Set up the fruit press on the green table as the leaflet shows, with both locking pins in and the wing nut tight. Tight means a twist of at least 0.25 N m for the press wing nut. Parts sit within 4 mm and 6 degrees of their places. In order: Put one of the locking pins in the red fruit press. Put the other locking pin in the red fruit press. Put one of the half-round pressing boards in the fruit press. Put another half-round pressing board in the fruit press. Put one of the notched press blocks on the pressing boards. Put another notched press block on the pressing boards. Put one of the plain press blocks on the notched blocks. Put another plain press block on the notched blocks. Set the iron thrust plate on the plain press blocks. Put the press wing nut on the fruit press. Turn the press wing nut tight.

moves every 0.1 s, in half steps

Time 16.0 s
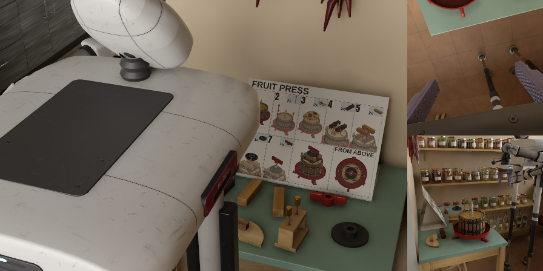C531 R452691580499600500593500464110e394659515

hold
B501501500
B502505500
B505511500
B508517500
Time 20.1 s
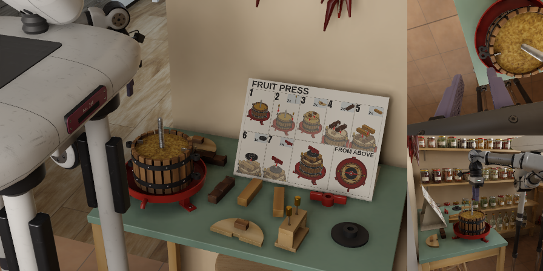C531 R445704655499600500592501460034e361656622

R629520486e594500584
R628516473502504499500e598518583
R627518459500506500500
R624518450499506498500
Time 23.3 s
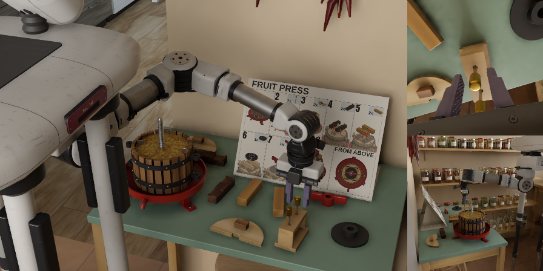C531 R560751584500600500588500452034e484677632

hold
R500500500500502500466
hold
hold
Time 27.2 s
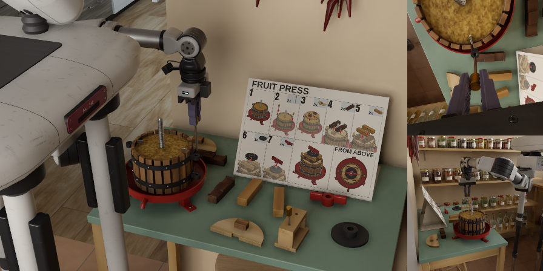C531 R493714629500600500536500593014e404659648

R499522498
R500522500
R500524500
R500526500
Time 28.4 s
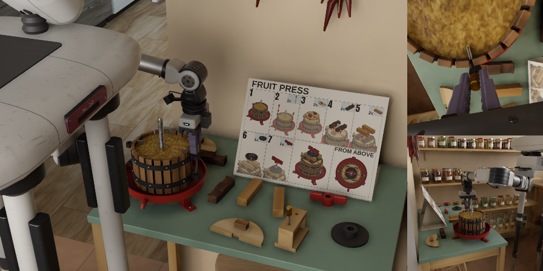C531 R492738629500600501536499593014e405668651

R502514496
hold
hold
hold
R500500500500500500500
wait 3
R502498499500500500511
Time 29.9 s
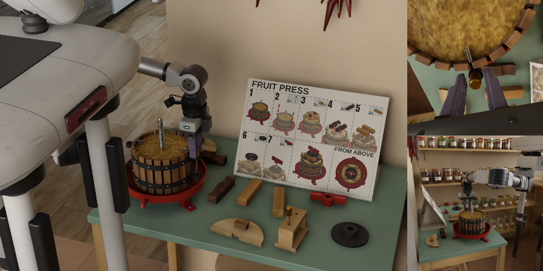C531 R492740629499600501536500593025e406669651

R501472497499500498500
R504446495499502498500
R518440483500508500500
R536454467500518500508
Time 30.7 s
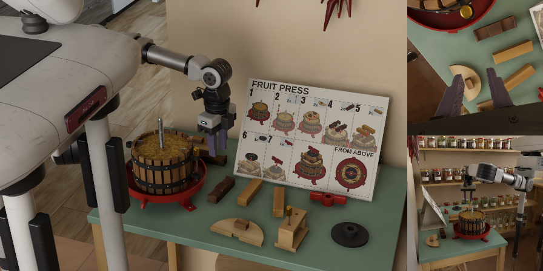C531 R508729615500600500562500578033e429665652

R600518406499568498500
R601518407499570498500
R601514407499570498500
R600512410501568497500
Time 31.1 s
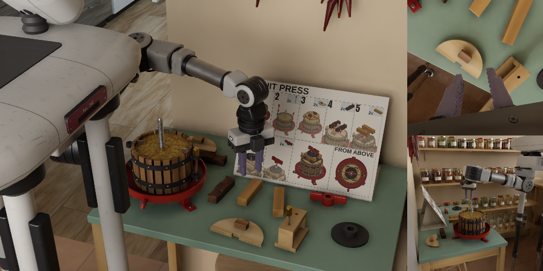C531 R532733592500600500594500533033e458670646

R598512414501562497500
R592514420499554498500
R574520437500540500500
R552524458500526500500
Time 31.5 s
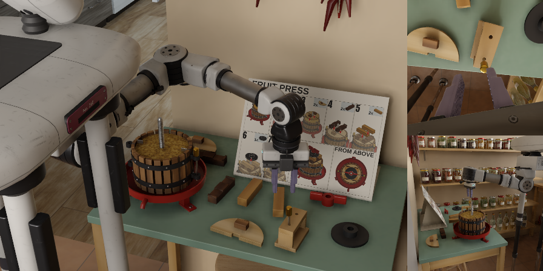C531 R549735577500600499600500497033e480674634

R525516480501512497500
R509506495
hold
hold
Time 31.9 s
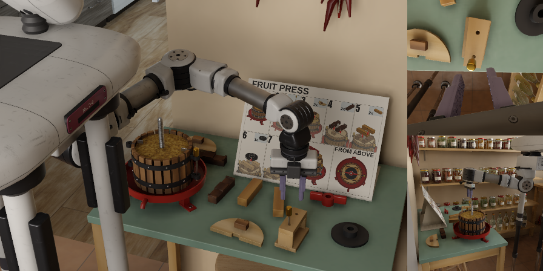C531 R554738573501600500599499489033e484675631

R496520505497500495500
R492540507498498492500
R492548507499498494500
R497544502
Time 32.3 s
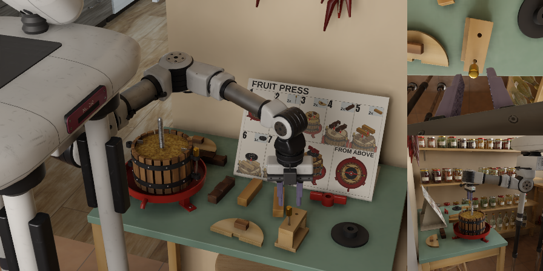C531 R553744574505600499599495489033e481678634

R500538500
R502530499
R500518500
hold
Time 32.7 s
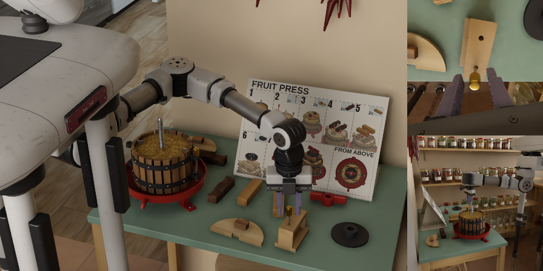C531 R553751574505600499599495489033e482682634

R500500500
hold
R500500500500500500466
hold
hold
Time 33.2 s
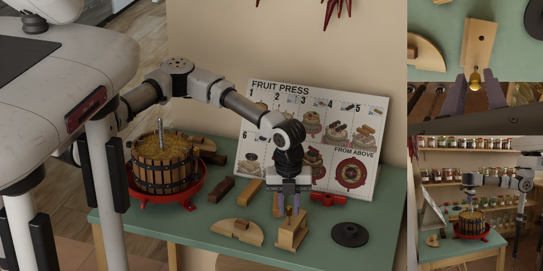C531 R553751574505600499599495489025e482682634

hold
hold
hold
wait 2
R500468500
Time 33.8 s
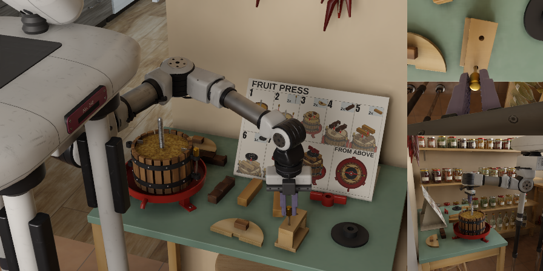C531 R553751574505600499599495489015e482682634

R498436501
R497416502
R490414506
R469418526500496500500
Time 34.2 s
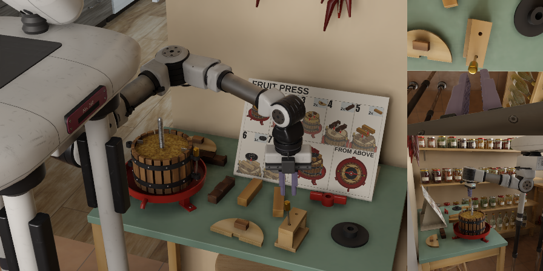C531 R552735574505600499599495489016e480674634

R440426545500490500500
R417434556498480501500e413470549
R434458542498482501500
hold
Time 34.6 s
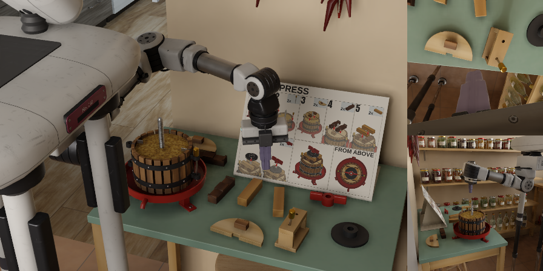C531 R537722584506600499600494500000e465667643

R497500502501498502500
hold
hold
R518524494501518502534
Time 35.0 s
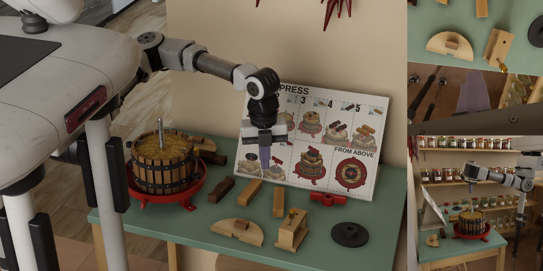C531 R538722584505600499600495500000e464667643

R538550486502538503500
R559564470501552506500
R568560457503556505500
R555550456502548503500
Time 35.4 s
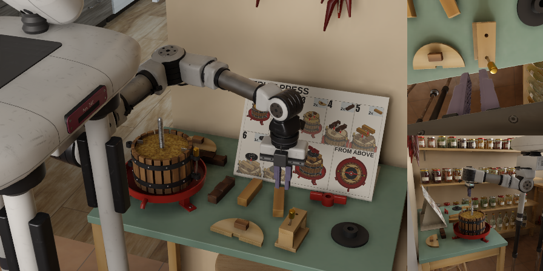C531 R550735577501600500593499463020e477674636

R537538464501536502500
R519522482502520499500
R508506493
hold
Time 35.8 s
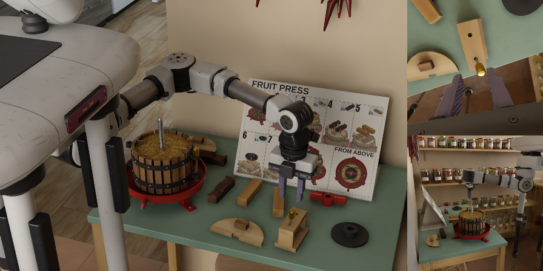C531 R553739574500600500588500452034e483677632

R500500500500500500500
R500500500
R499502498501500502500
R502514492515500505500
R505528488527500507500
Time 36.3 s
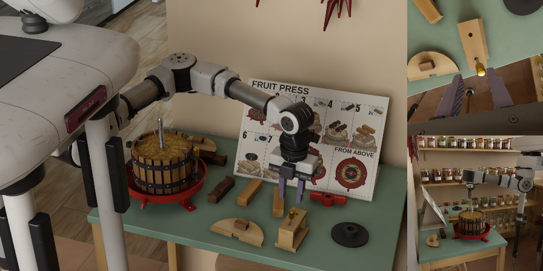C531 R553740573499600504588503452034e485677630

R505542488527500507500
R502550492520500507500
R499548498512500505500
R498540501
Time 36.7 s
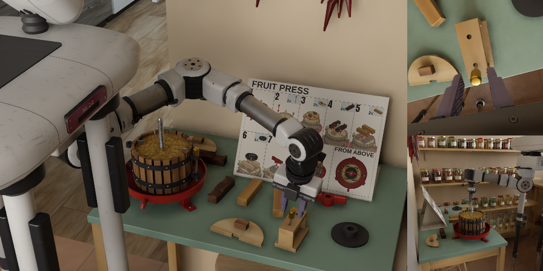C531 R554749571494598519587515453034e493678622

R499522503
R500508500
hold
hold
R500500500500500500466
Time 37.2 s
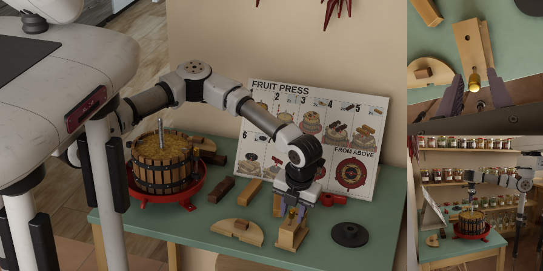C531 R554752572494598520587515453034e493679622

hold
hold
hold
hold
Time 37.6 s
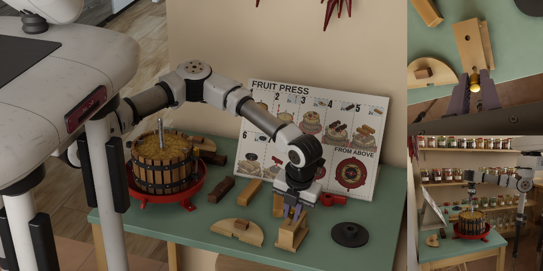C531 R554752572494598520587515453015e493679622

hold
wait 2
R501468495
R505434488
R506412483
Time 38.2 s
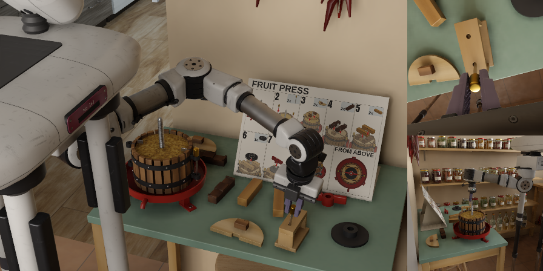C531 R554746570494598520587514453014e493676621

R500412488500498500500
R469418518497488499500
R436428552497478499500
R410438568497468499500
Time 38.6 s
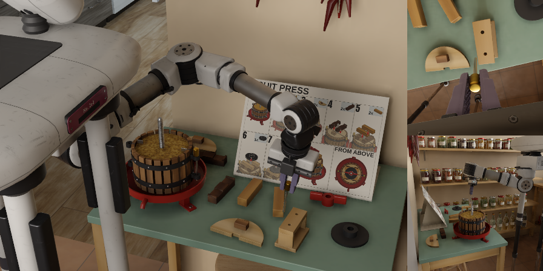C531 R548729574494598518591513460014e487667626

R398446568496460500500
R393450566495456499500
R389450564495454499500
R387452560495454499500
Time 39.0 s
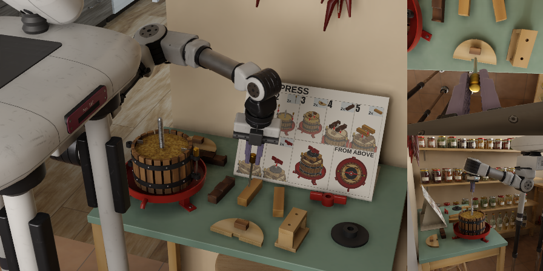C531 R526718588491599513599510489014e464659641

R386454559495454499500
R386458559496452498500
R384462560495450496500
R382466561495450496500
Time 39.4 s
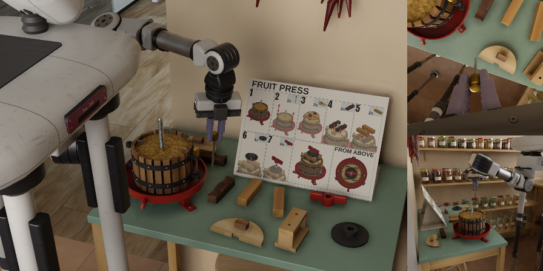C531 R502709600491599506597508522014e433655648

R383468562496450498500e337508504
R386474566498450497500
R386480570498450497500
R389488575500450496500
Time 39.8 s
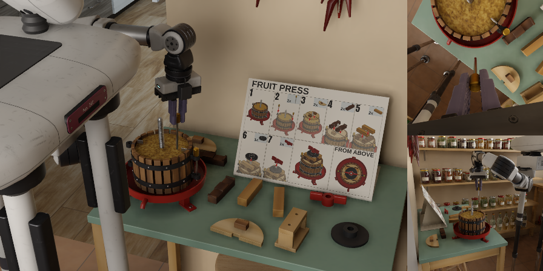C531 R478703614493600501583505555014e399658646

R392496581500452496500e346530445
R396504587500452496500e355512424
R401510592500452496500e375510419
R409518594501454495500
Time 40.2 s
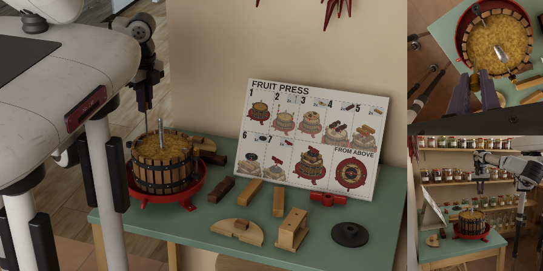C531 R457703631497600499560503580014e369662632

R420526589502458496500
R441530572502466496500
R461530551502476499500
R481518527502486499500
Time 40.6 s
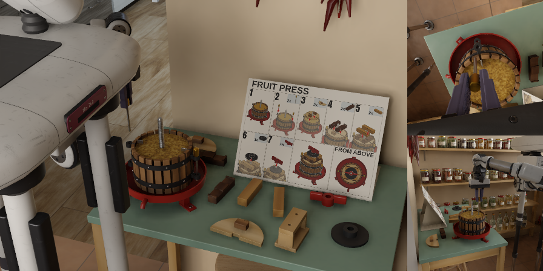C531 R444709647500600499538501593014e358669624

R494506510
hold
hold
R501510502
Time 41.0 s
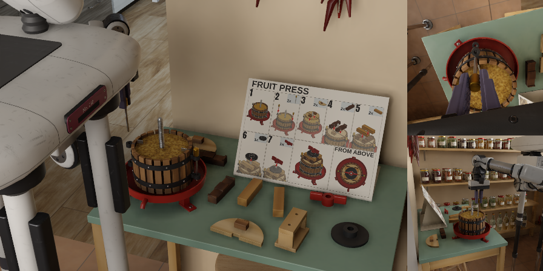C531 R443710648500600500536500593014e357669623

R504518502500502500500
R504522502
R503522501
R500522500
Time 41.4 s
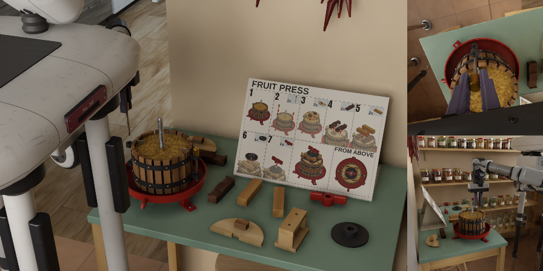C531 R443713648500600500536500593014e357671624

R500522500
R500522500
R500522500
R499524498
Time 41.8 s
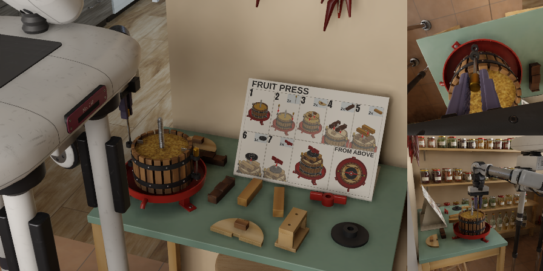C531 R443719648500600500536500593014e357674624

R499526498
R502536499
R502544499
R502548499
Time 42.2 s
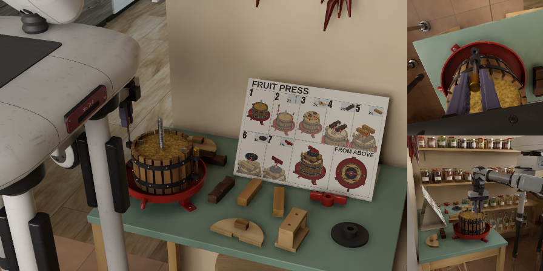C531 R443726648500600500536500593014e356677624

R502550499
R502550499
R502546499
R502538499
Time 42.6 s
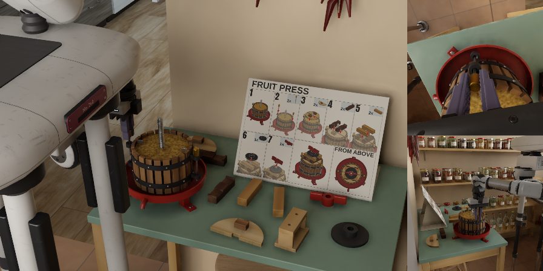C531 R443737648500600500536500593014e356682624

R502528499
R502514499
hold
hold
R502500499500500500511
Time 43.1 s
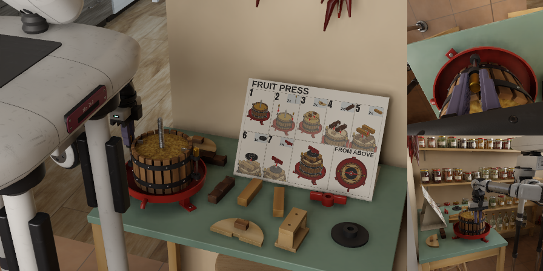C531 R443741648500600500536500593014e356684624

hold
hold
hold
hold
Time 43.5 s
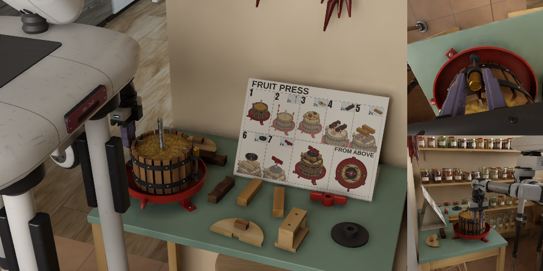C531 R443741648500600500536500593025e356684625

hold
hold
hold
R500472500
R500444500
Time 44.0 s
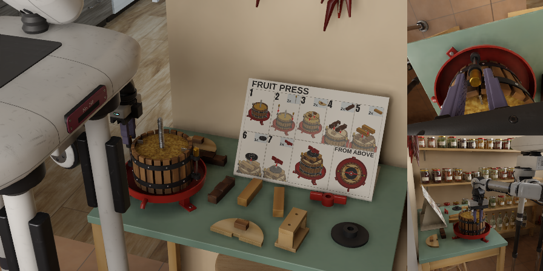C531 R443737648500600500536500593025e356683624

R502426499
R506418494500502500534
R523406480500510500500
R542400461500520500500
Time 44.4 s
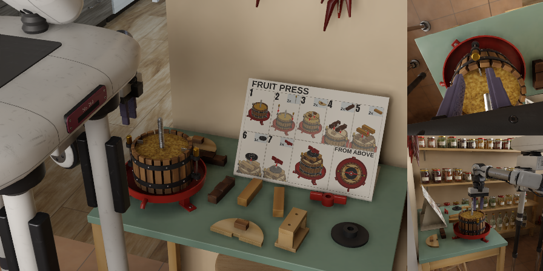C531 R445721646500600500539500592031e358674625

R566410442500534500500
R584432429500548500500
R596462422500558500500
R601488419498564501500
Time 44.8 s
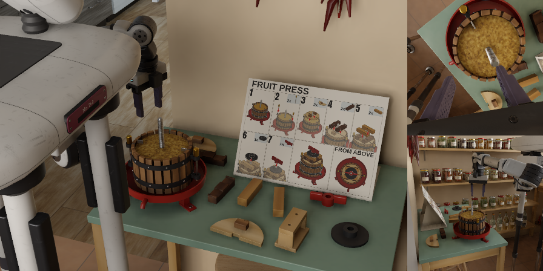C531 R464706630500600501570499571059e372664635

R605512421497568499500
R606530423499568498500
R603544427499568498500
R600554429500566500500
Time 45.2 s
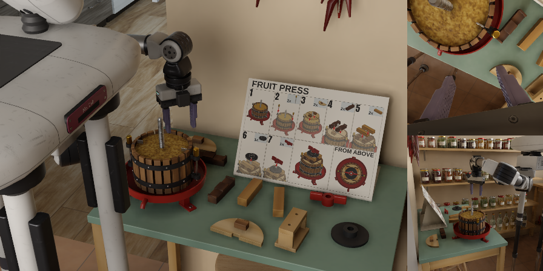C531 R486713614500600500596500529059e399664649

R599562432499564498500
R598566435499564498500
R598566435499562498500
R596568434501560497500
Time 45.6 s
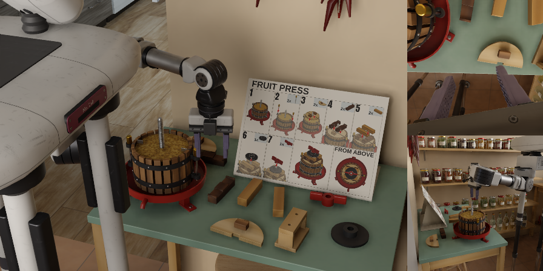C531 R506726600500600500599500484059e429670653

R590568437501556497500
R582566442502550499500
R561562457500536500500
R536554474499520498500
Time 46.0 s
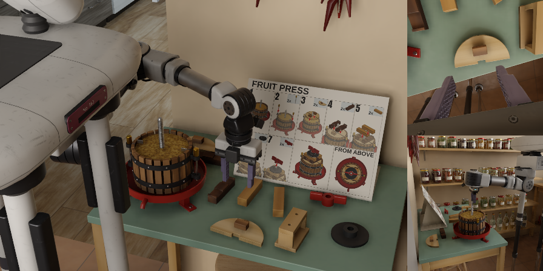C531 R521739590499600500589501454059e452677650

R516532488
R505510497501502497500
hold
R500500500500500500500
hold
